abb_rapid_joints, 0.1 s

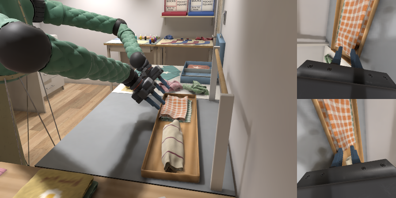R joints 83 38 -111 112 -157 66 11, 810 -95 72, 74 3 -68, 68 -5 73, 24. L joints 73 43 -96 111 -156 56 -7, 824 104 72, 71 -19 -68, -69 4 -73, 26. Torso joints 719. Base. Camera 875 -1063 494, -11 92 -38, 99 12 -1
T_ROB_R: MoveAbsJ [83.4,37.9,-110.6,112.0,-156.9,65.8,10.6], vmax, fine, tool0;
T_ROB_R: g_MoveTo 23.9;
T_ROB_L: MoveAbsJ [72.5,43.4,-96.4,110.7,-155.8,56.2,-7.4], vmax, fine, tool0;
T_ROB_L: g_MoveTo 25.8;
Set_torso [719.0];
Set_base [0.0,0.0,0.0];

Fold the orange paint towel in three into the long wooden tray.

T_ROB_R: MoveAbsJ [84.3,38.3,-110.2,113.2,-154.6,66.6,9.7], vmax, fine, tool0;
T_ROB_R: g_MoveTo 27.9;
T_ROB_L: MoveAbsJ [73.5,43.8,-96.3,112.0,-154.1,57.5,-8.1], vmax, fine, tool0;
